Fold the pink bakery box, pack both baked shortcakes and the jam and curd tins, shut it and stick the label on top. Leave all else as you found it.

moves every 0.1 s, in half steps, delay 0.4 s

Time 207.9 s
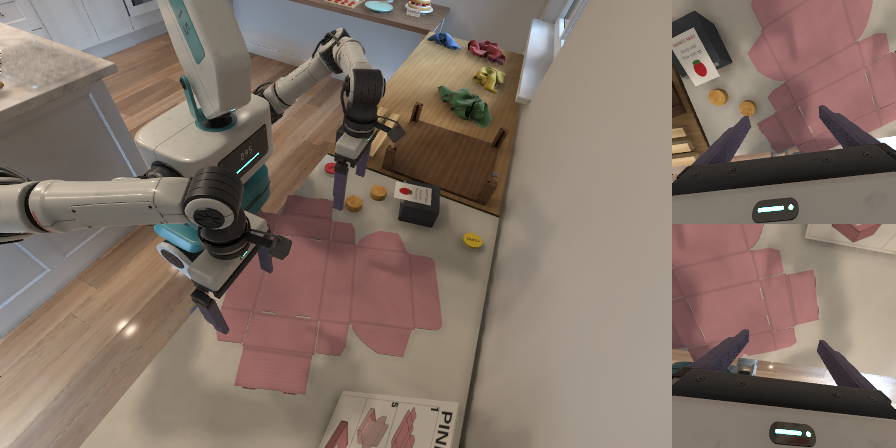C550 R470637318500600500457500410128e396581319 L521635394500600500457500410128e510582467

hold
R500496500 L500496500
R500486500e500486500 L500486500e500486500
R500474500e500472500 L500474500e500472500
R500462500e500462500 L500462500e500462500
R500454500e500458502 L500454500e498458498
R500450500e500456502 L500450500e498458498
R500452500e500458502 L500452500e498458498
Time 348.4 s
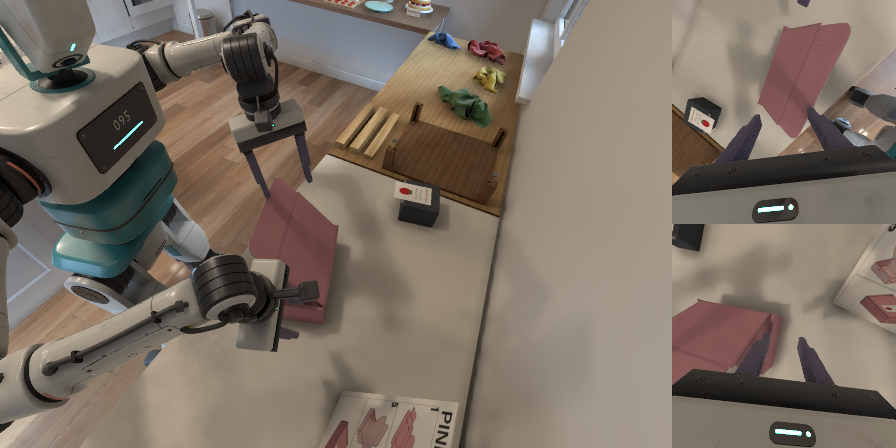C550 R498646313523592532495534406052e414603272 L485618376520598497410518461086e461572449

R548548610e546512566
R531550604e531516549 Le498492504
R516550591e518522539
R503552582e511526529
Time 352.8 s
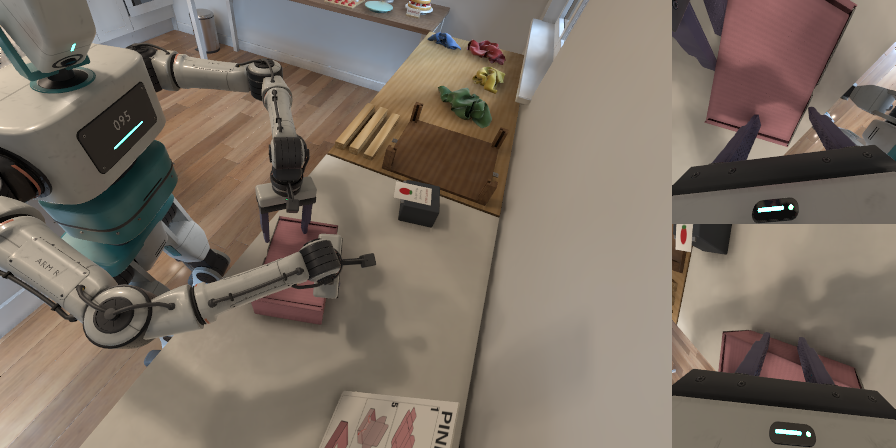C550 R516671356518587545496547412052e434614298 L481663376494600501408495462090e465595448

R506400459 L504422504498502496500e498456504
R499432472 L535446531496510478500e498458544
L570482558492518459460
R502502502 L591502570489522449479
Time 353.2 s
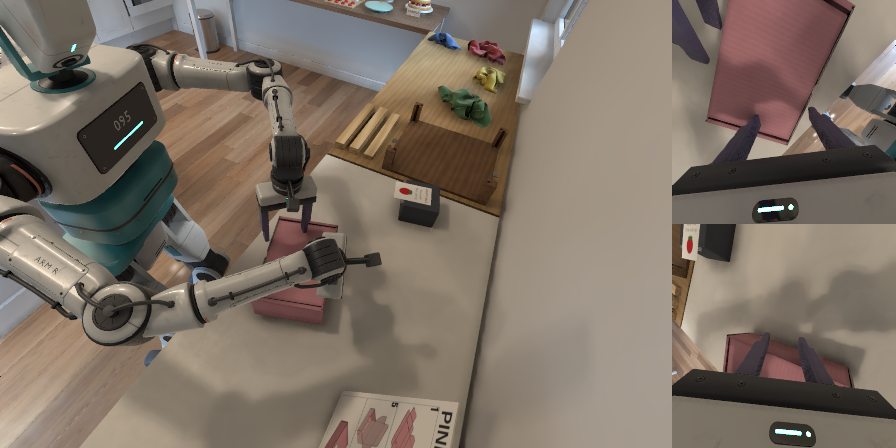C550 R519663351518587545495547412052e435609298 L481659376493600501408494462090e465593448

L593506568491522447500
L590510566495522446500
L590514566497522446500
L591518568499520446500
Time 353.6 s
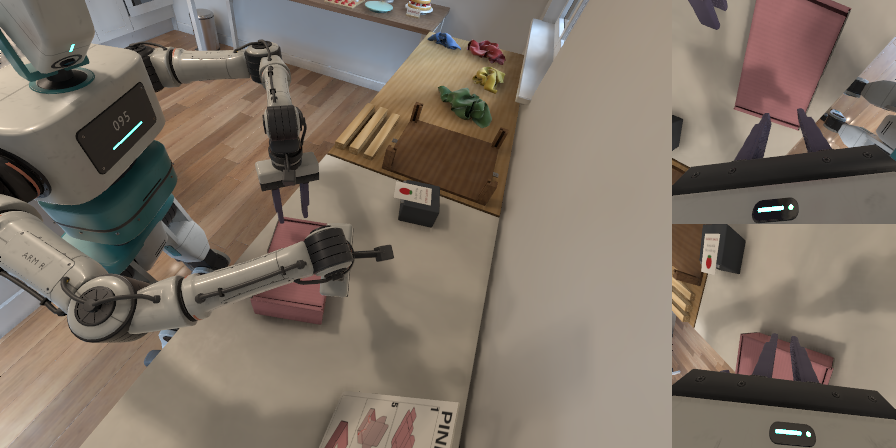C550 R519651347519587545495547412024e435605297 L491650385515599496405513471050e464587463

L589518572501518444500e467528581
L589518574503516444500
L587518574505514443500
L589518574505512441500
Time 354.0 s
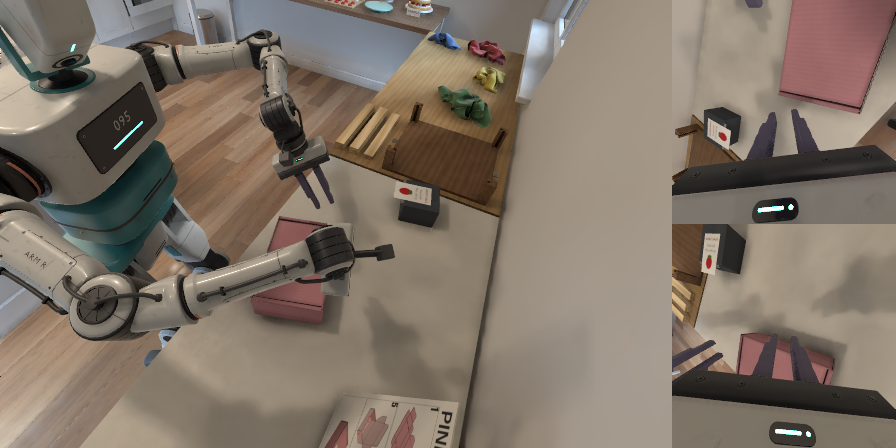C550 R520651347519587545495547412024e435604297 L511652400551585487414550485028e459592483

L593516572507512441500
L596514566509510443500
L594512558507506447500
L561508535505504465500e495544492
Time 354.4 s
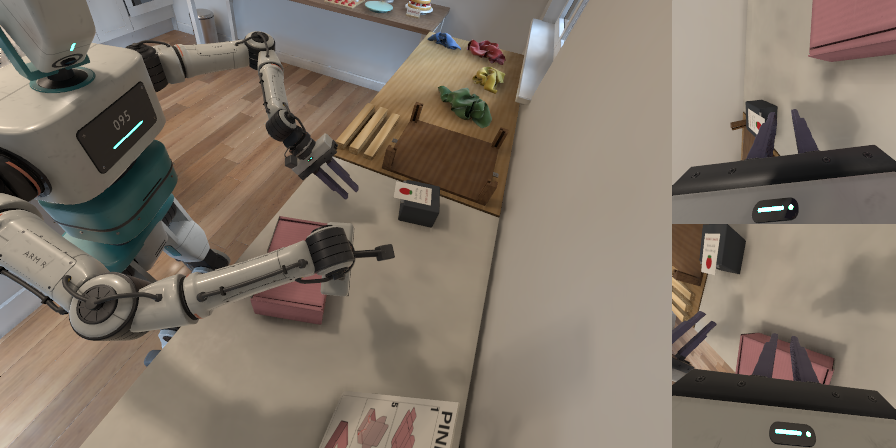C550 R520651347519587545495547412024e435604297 L530656416580557482441581496028e450601498

L523502512e501514494
L506494501500498496500e504502496
L502498502500498498500e502500498
hold
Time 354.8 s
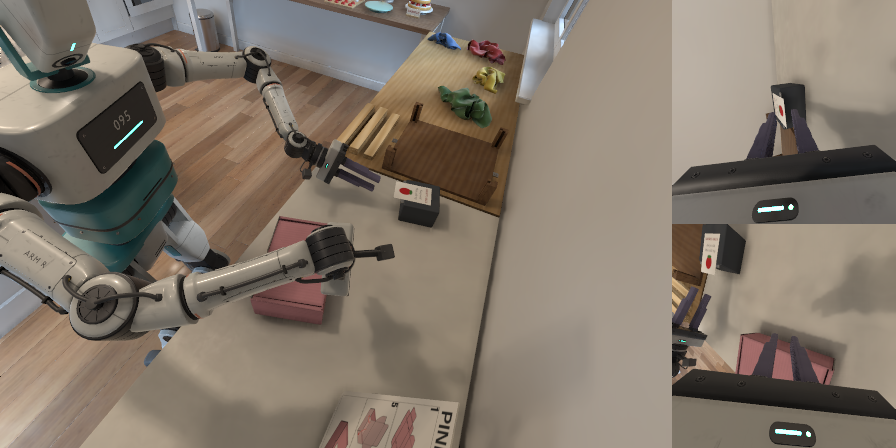C550 R520651347519587545495547412024e435604297 L550660429594524478476597505028e447613500

R500500500
L502500498
L522504494
L543510490
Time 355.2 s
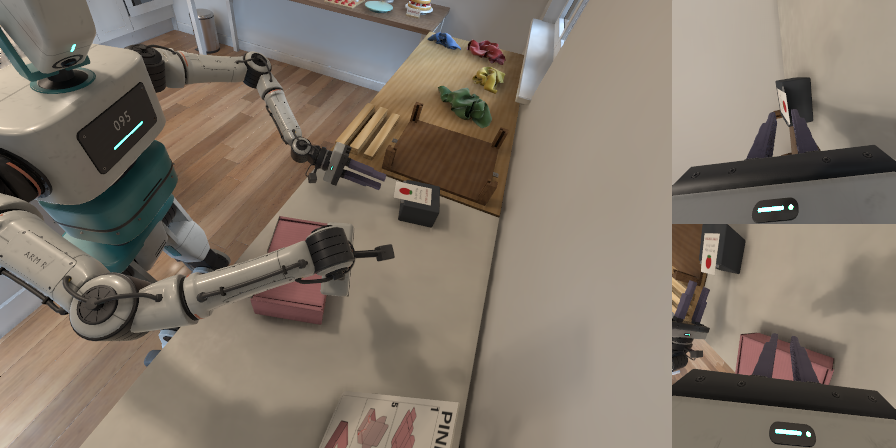C550 R520651347519587545495547412024e435604297 L551660430595521478480598505028e447613500

L549512488
L543510490
L534506493
L524504494
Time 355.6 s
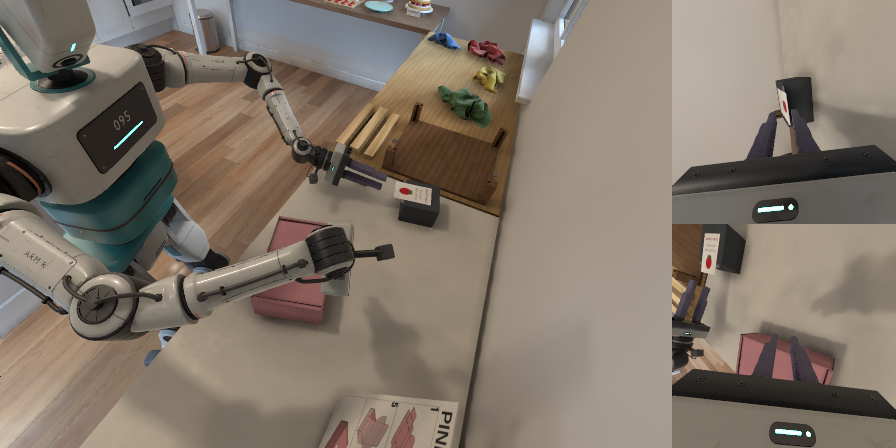C550 R520651347519587545495547412024e435604297 L554660429595521478480598505028e449615497

L512502497
L504502500
hold
hold
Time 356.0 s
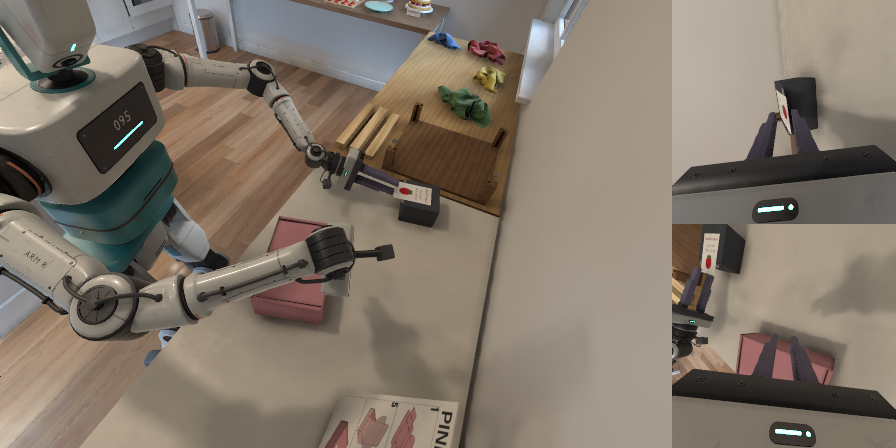C550 R520651347519587545495547412024e435604297 L562662427595521478480598505028e452616492

L500498500500500500471
hold
L500500500
hold
hold
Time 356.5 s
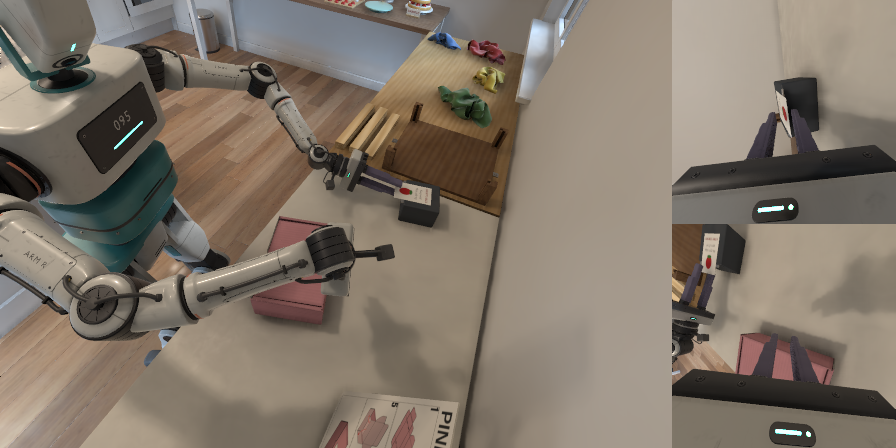C550 R520651347519587545495547412024e435604297 L564663427595521478480598505028e452617491

hold
L500498500
L500490500
L500476500
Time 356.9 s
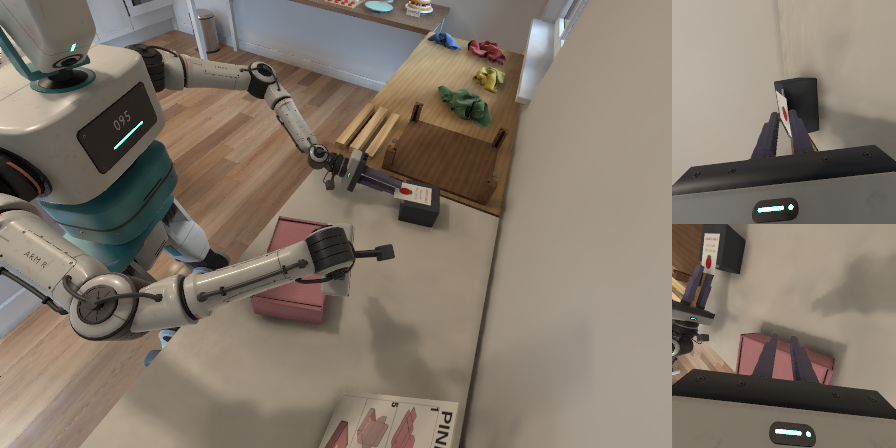C550 R520651347519587545495547412024e435604297 L564663427595521478480598505001e452617491

L496458500e501470512
L492444501e500458518
L490426503
L488416503
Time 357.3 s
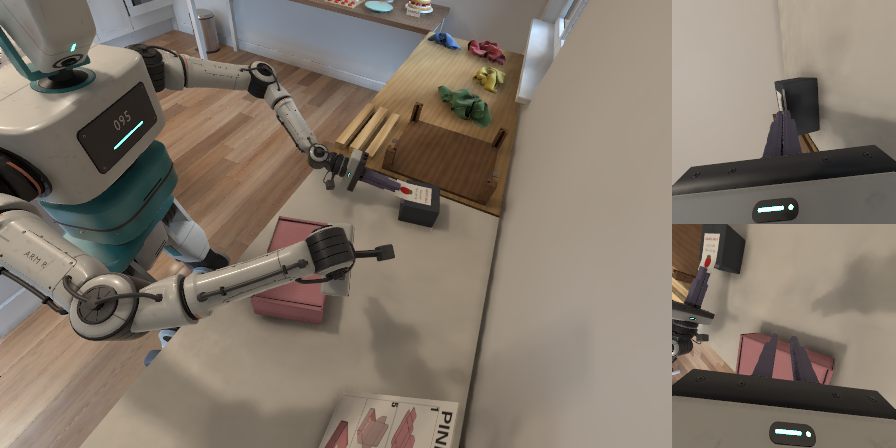C550 R520651347519587545495547412024e435604297 L564661427595521478480598505000e452615491

L492440503
hold
L500500500
hold
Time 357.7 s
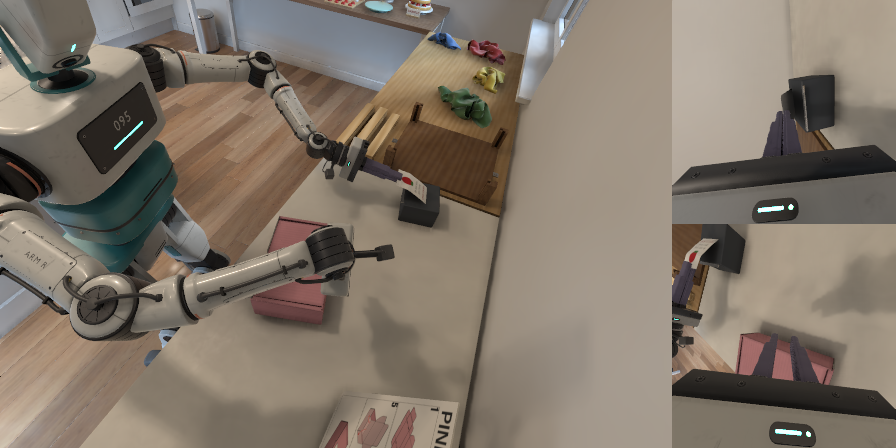C550 R520651347519587545495547412024e435605297 L562647427595521478480598505000e451606496

hold
B492500500
B477500500
B462500500
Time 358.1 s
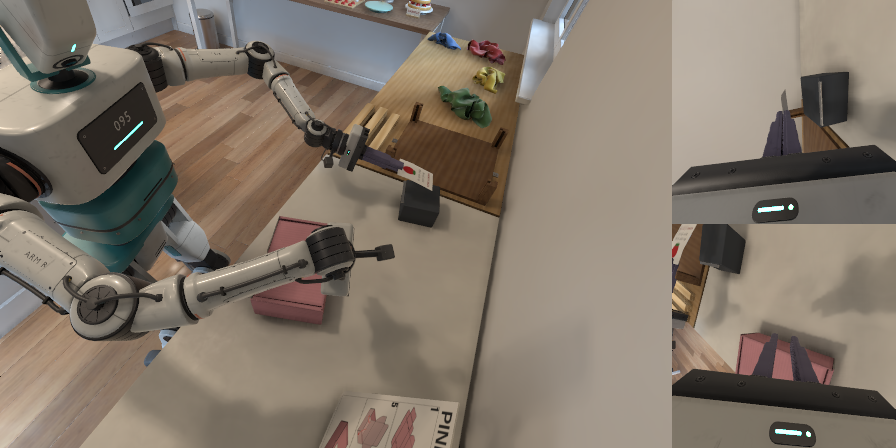C550 R520651347519587545495547412024e435605297 L561642427595521478480598505000e451604497

B452500500
B451500500
B457500500
B470500500
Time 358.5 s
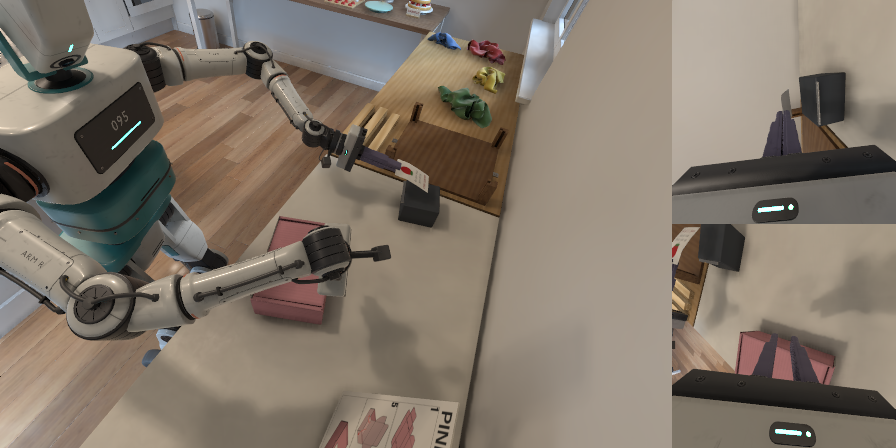C550 R514652348518587545494547412024e427605299 L556643428595521478479598505000e442604498

B486500500
hold
hold
hold
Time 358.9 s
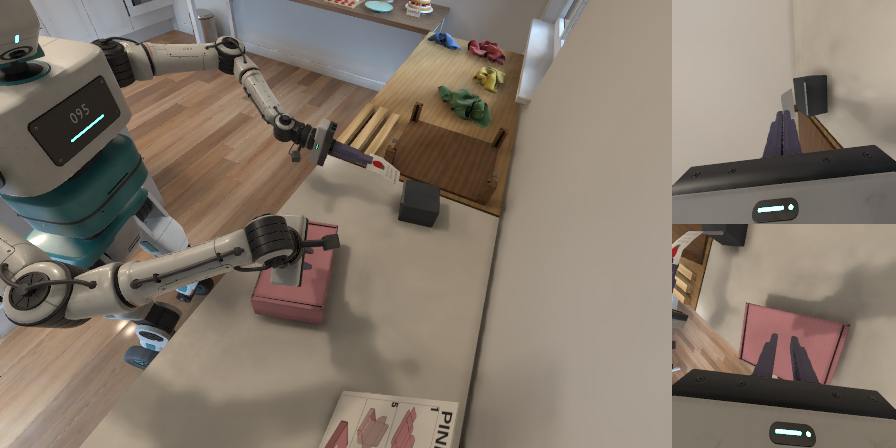C550 R493651351519587545495547412024e408605301 L535642432595521478480598505000e424604501

hold
hold
hold
R512490477482504500500 L472488458500498500500
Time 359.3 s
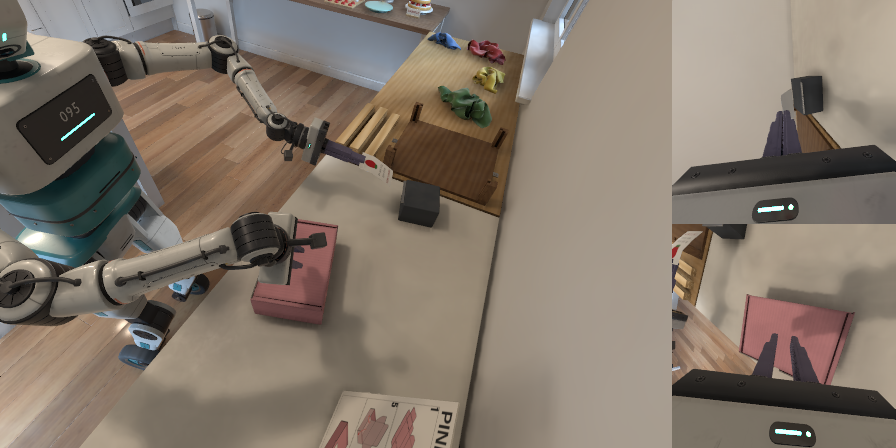C550 R492651351519587545494547412024e408605302 L534642432595521478480598505000e423604501

R522478454464506497500 L442476419
R527470445457508496500 L429478402500496498500
R527472443455508496500 L429492402500496498500e529506445
R527472443456508498500 L429502400500496498500e532508433
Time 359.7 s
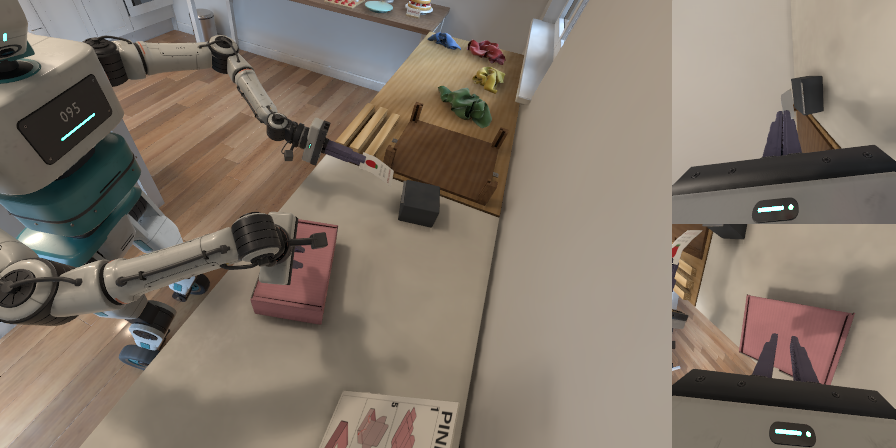C550 R492651351519588544494545411024e409603303 L534642431595521479480598505000e424604500

R525474447460508498500 L429504402500496498500e530516427
R517484468476506498500 L429508402500496500500e527520419
R507494489490502499500 L431506400e524518407
L432504398500496498500e517524402
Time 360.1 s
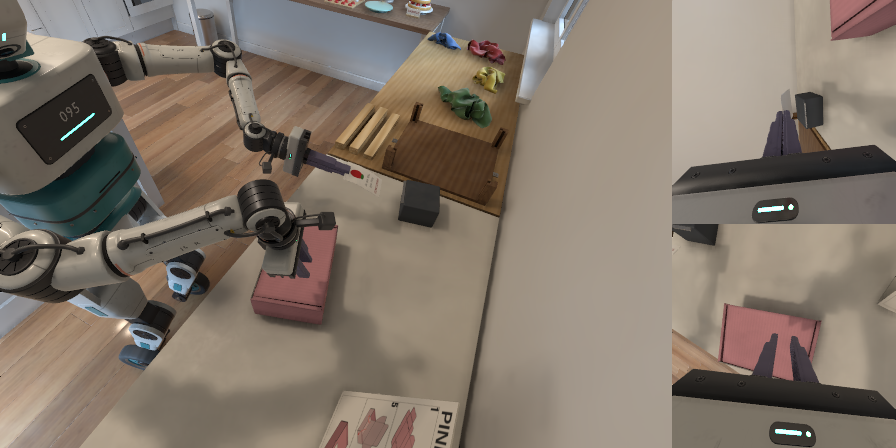C550 R498645339523597512490515402024e413592311 L518638410596520480481598504000e430605489

L435502399e511522395
L437504399500496498500e502522389
L438506397e494520384
L442512393500498498500e481526381
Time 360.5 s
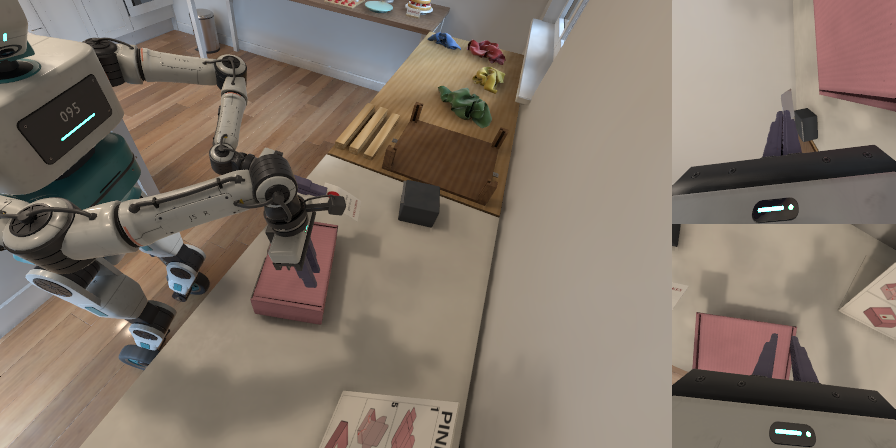C550 R501642333524597496487500401024e414590316 L503640388597519483481598504000e435610469

L449516402500496498500e474522392
L468512439
L488504479
L500500500
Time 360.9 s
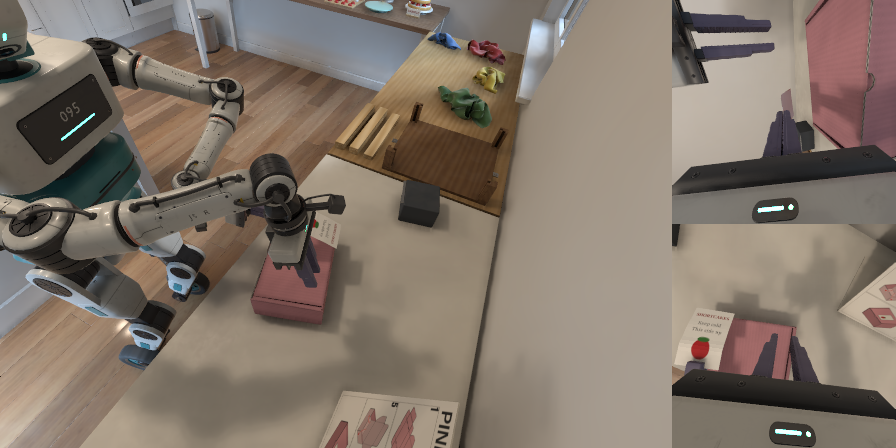C550 R501642333524597496487500401024e414590315 L489641365597518486482598503000e434615444

hold
hold
hold
hold
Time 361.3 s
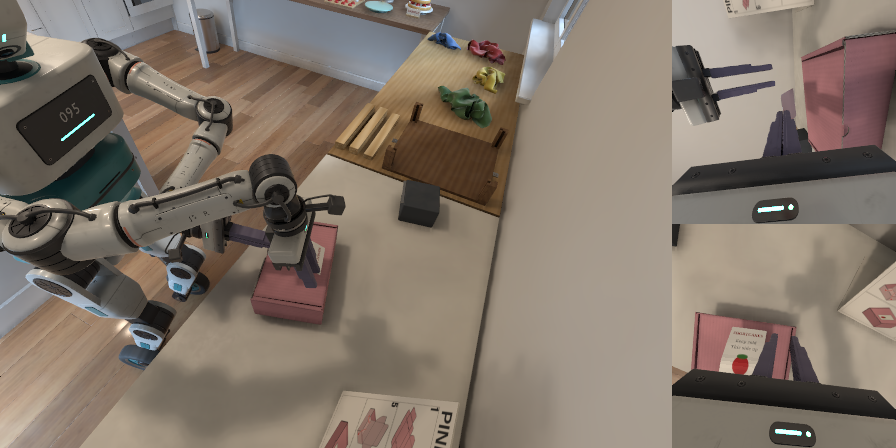C550 R501642333524597496487500401024e414590315 L483643354598517488483599503000e431616435

L502500502
hold
hold
hold
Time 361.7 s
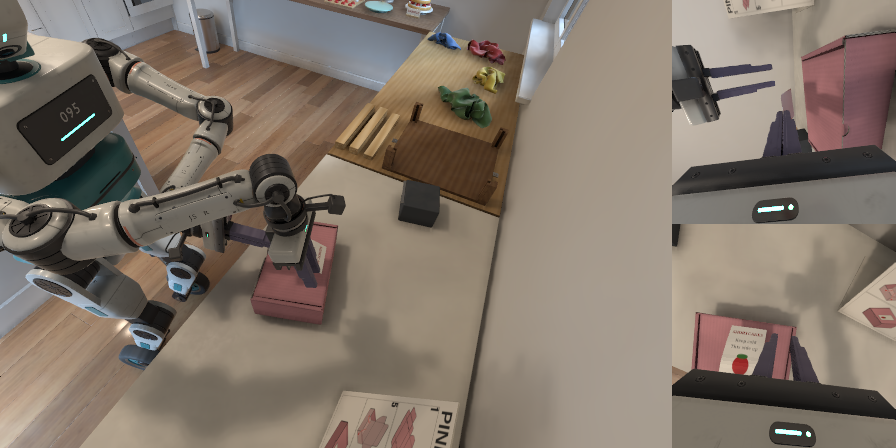C550 R501642333524597497487500401024e414590315 L484643354598517487483599503000e432616435

R497516536 L496526500
R497532573 L492550501
R498542587 L492554503
R497546577 L492544503
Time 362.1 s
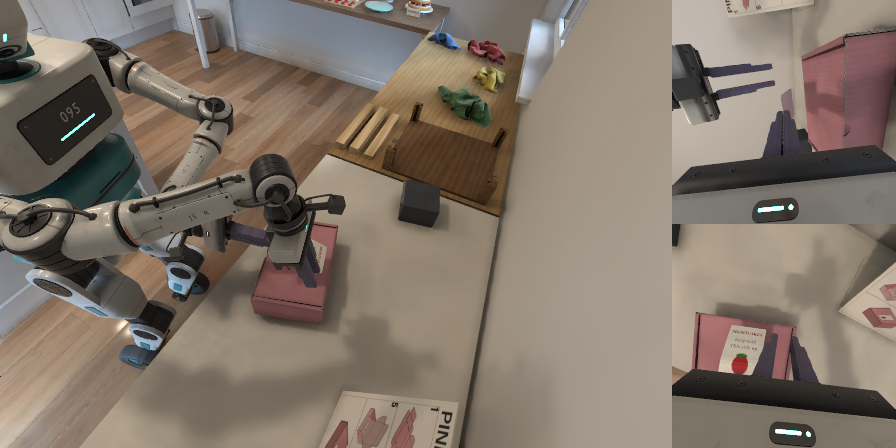C550 R501642333524597497487500401024e414590315 L484643355598517487483599503000e432616436

R497554551 L492538501
R498560522e503524506 L492530501
R501550506 L496518500
R500536500
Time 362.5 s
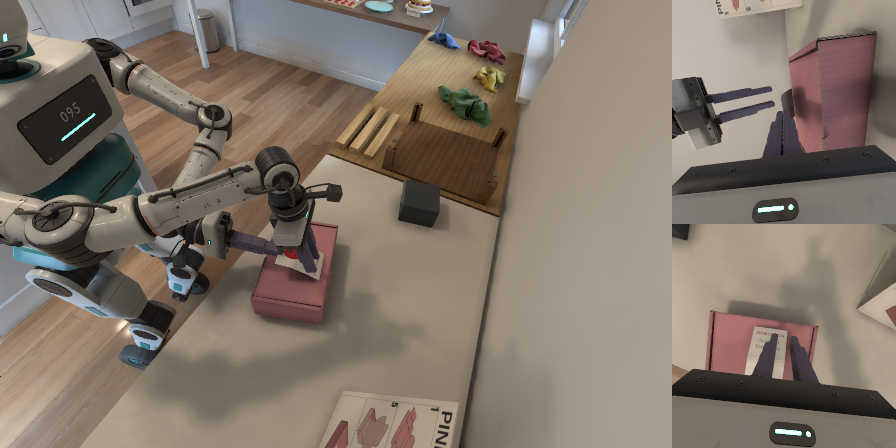C550 R500650349524597496486500401024e416594322 L482653355598517487483599502000e430622435

R500528500
R500524498
hold
R500518498
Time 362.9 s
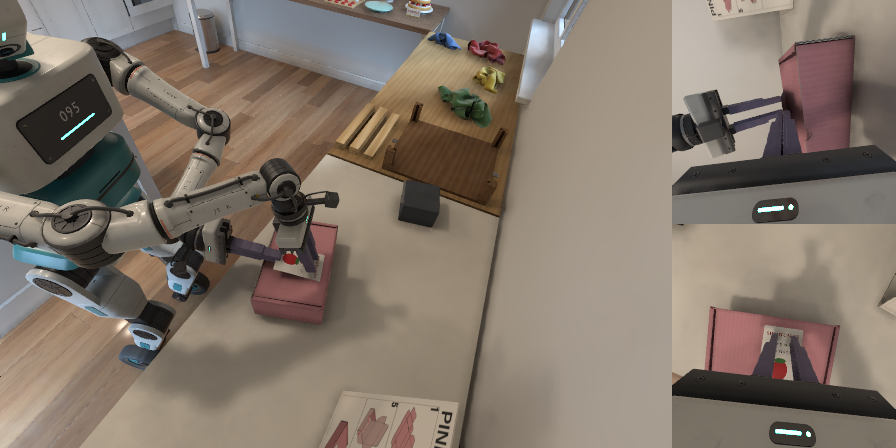C550 R500661352524597496487500401024e416599323 L481657355598517487483599503000e428624435

hold
hold
L500498498500500500514
hold
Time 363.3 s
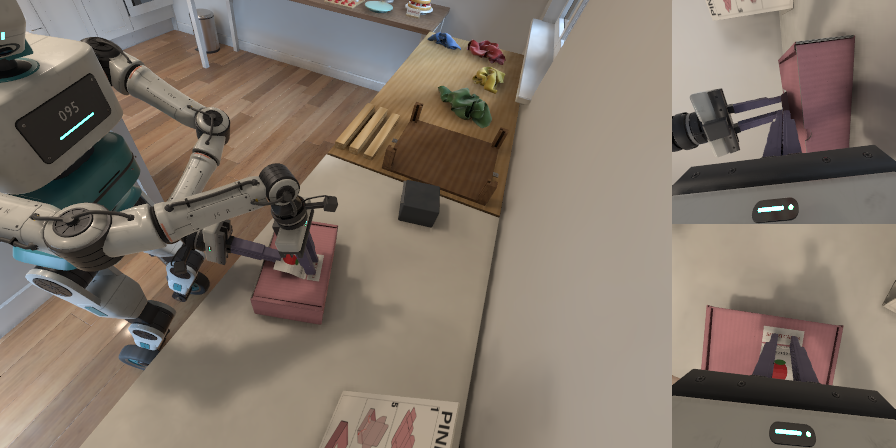C550 R500662352524597497487500401023e416600323 L481657355598517487483598502000e428624435

hold
hold
L492500501
L474496502
L453492508
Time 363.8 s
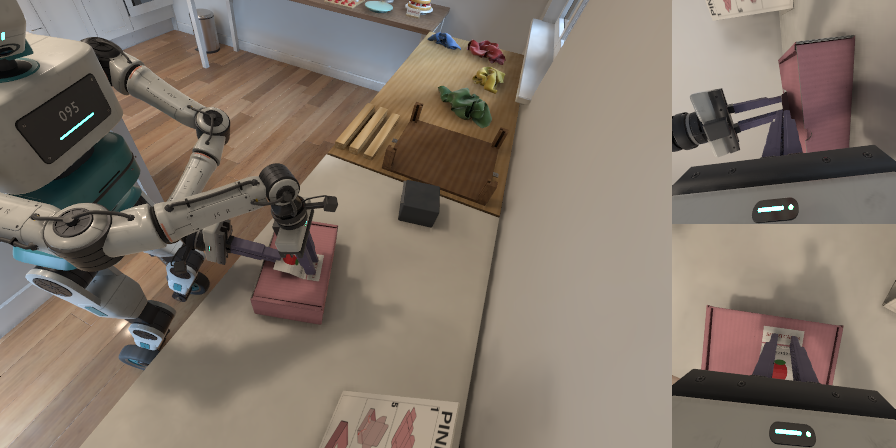C550 R500662352525597497487500401023e416600323 L481657355598517487483598502012e428624435

L437490512e500500498
R500510498 L438484526e505496506
R498494498 L454474546500500500500e512492527
R482482502 L476466564e518486547
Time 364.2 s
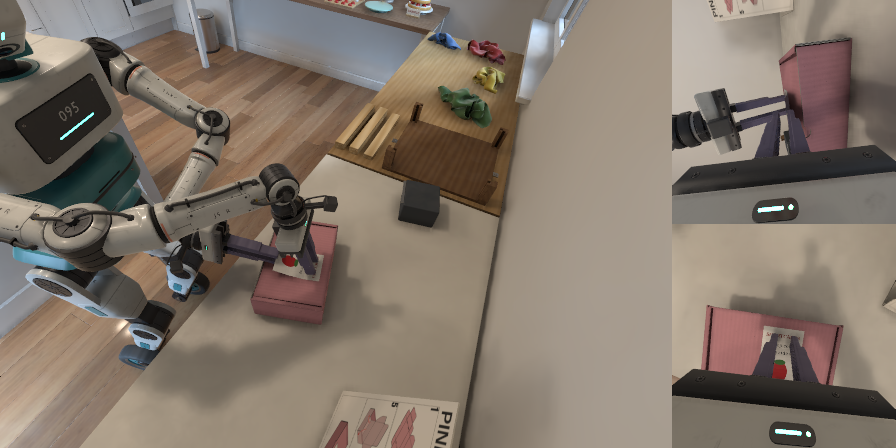C550 R500662352525597497487500401023e416600323 L478656355598517487483599502014e428625435

R460474506 L493464575e522478560
R454486506 L501462578
R464510505 L505464580
R480526504 L505464580
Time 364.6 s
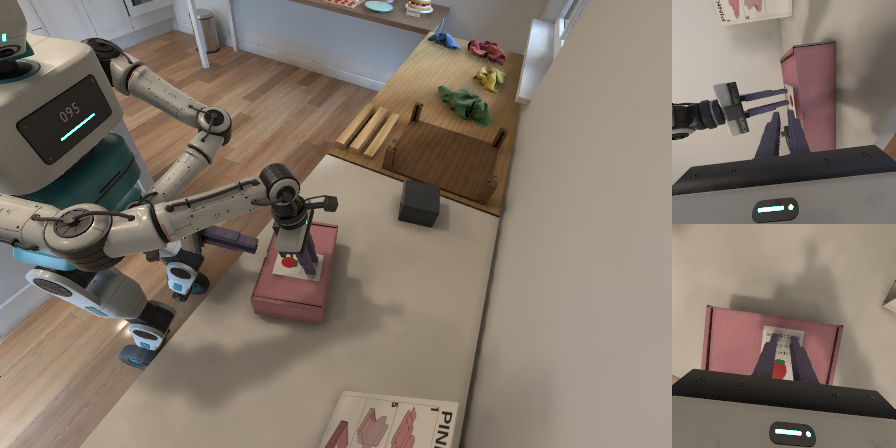C550 R500661352524597497486500401024e416599321 L465652363597518486483598502014e431623440

R492530501 L503464580
R498522498 L503472560e505476556
R498516500 L503486528e502486524
R498508500 L503498506e500496502
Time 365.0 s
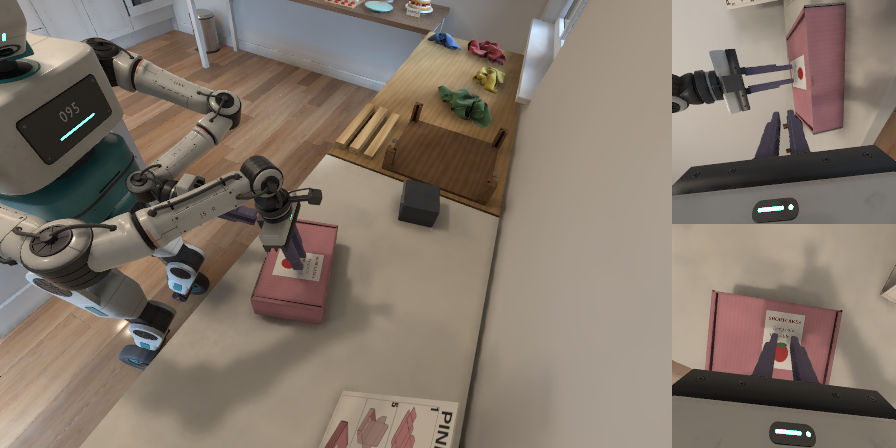C550 R492660353524597496486500401024e414600314 L464645378597518486483598503014e434619452

R498492500
R488474501
R476458504
R464468505e490480473
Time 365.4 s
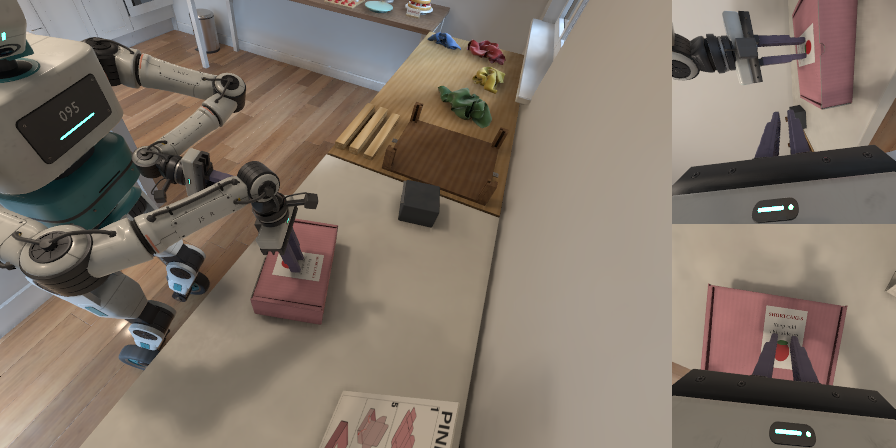C550 R491662354525597497486500401024e413601313 L465639390597517486483598502014e435615464

R456492504
R464516505
R482532504
R496536500
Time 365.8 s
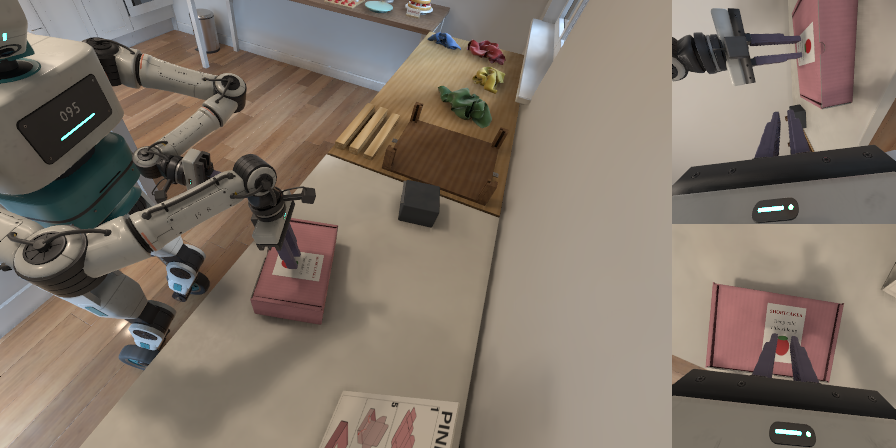C550 R488658354524597497487500401024e413599311 L465639390598517486483598502014e435615464

R500532500
R500522500
hold
R500504500
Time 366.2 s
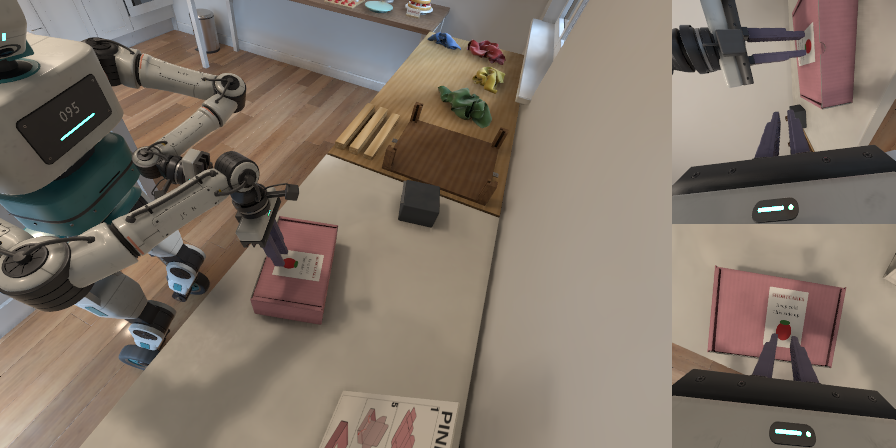C550 R481661355524597496487500401024e410601306 L465639390598517487483598502014e435615464

R500488500
R500480500
hold
R500496500
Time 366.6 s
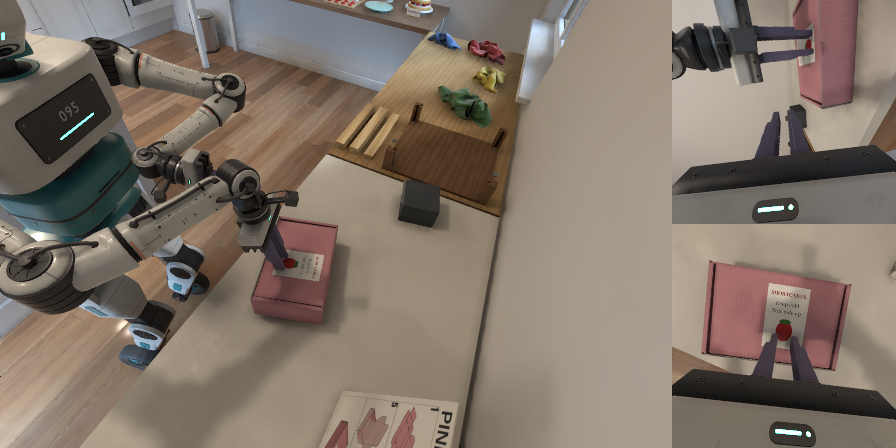C550 R481663355525597496487500401024e410601306 L465639390598517487483599502014e435615464

hold
hold
R500466500500500500540 L500500500500500500540
R498432496 L500500500500500500540
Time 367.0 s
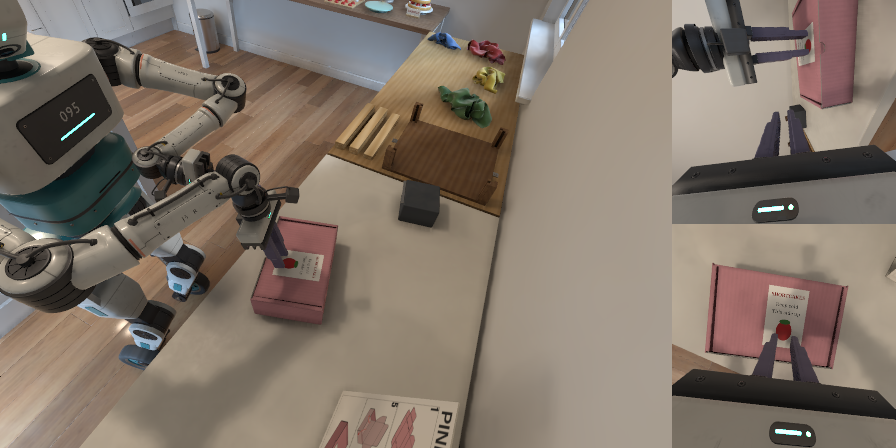C550 R481660355524597497487500401024e410600306 L465639390598517487483598502014e435615464

R492426477e493460485 L500500500500500500540
R482438455 L500500500500500500538
R476454438
R471464428
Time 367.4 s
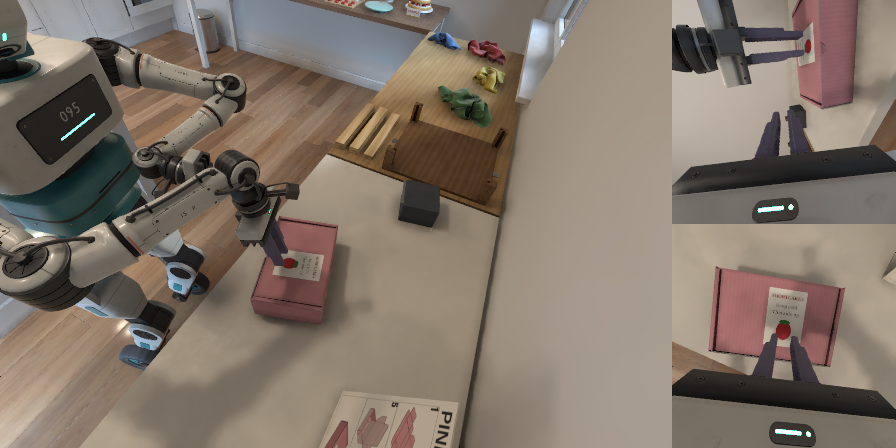C550 R481653354524597497487500401026e411597306 L465639390598517487483598502026e435615464

R471470424
R471470422
R471470422e457488450
R471472428e458484456
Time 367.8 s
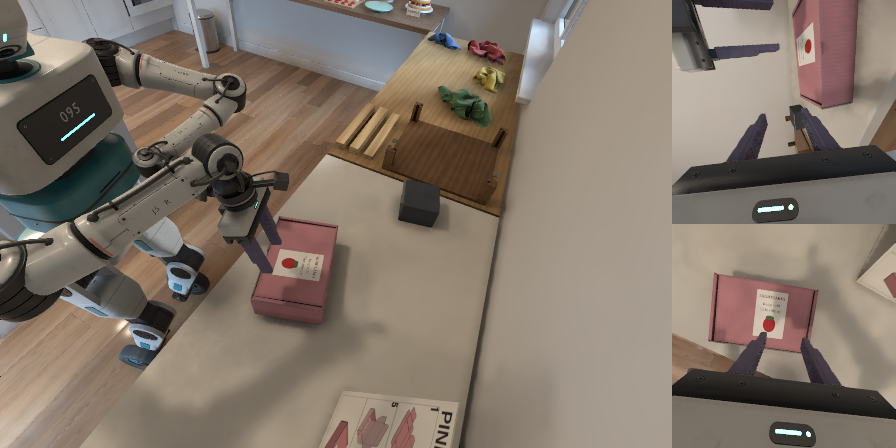C550 R477642342524597497487500401064e405592296 L465639390598517486483598502064e435615464

R482484455e474490474
Re491498493
hold
hold
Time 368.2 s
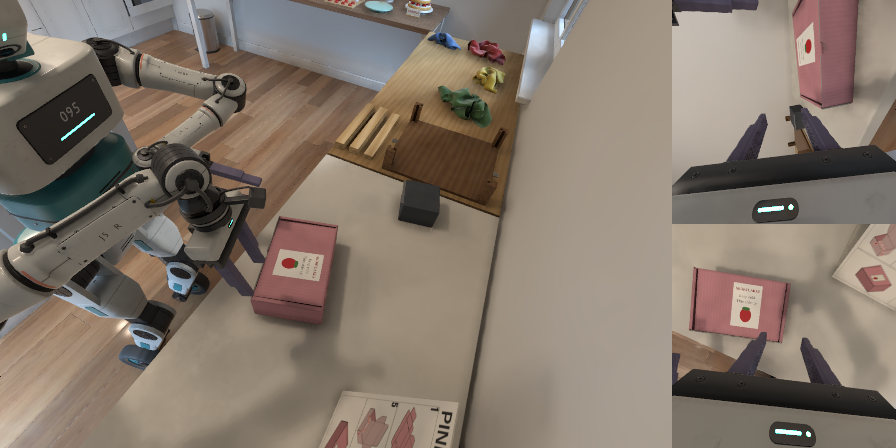C550 R471636327524597497487500401064e398591287 L465639390598517486483598502064e435615464

R500498500
hold
hold
hold
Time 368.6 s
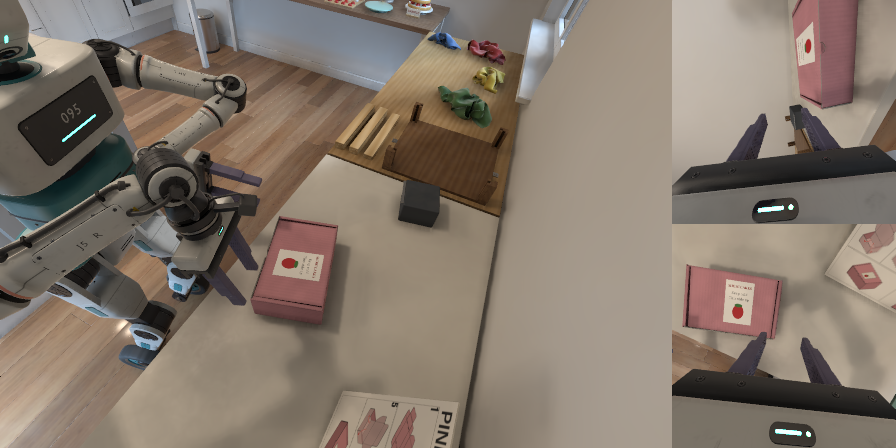C550 R470635324524597497487500401064e394589284 L465639390598517487483598502064e435615464

hold
hold
hold
hold
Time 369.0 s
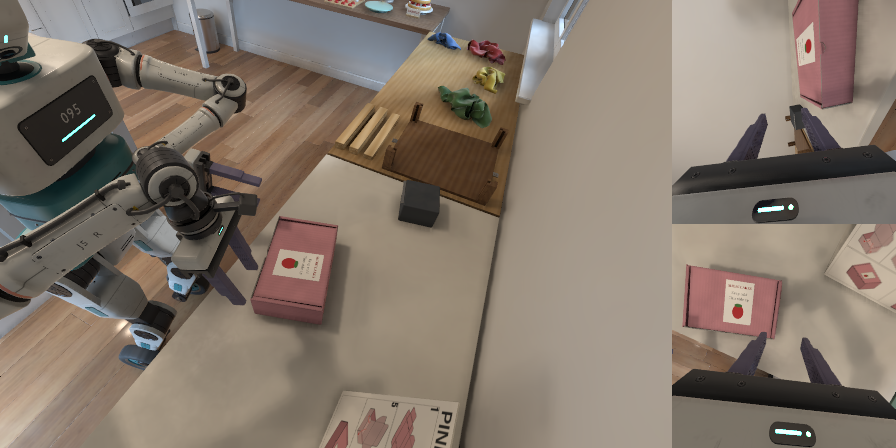C550 R470634324524597497487500401064e395589284 L465639390598517487483598502064e435615464

hold
hold
hold
hold
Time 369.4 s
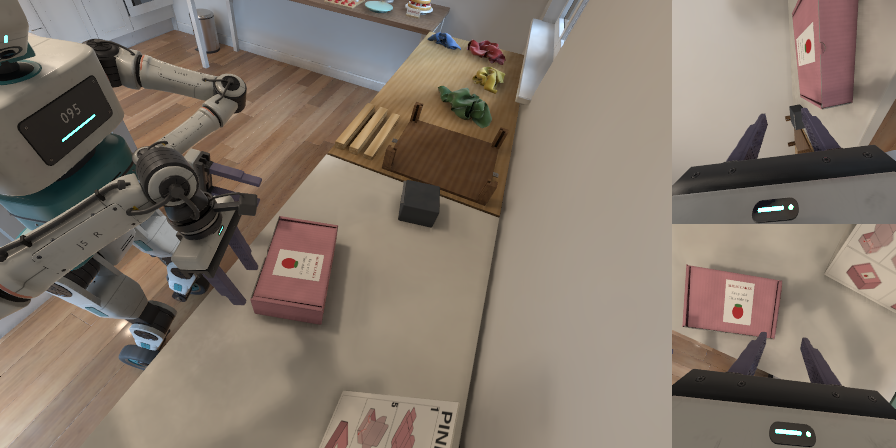C550 R470634324524597497486500401064e395589284 L465639390598517487483598502064e435615464

done
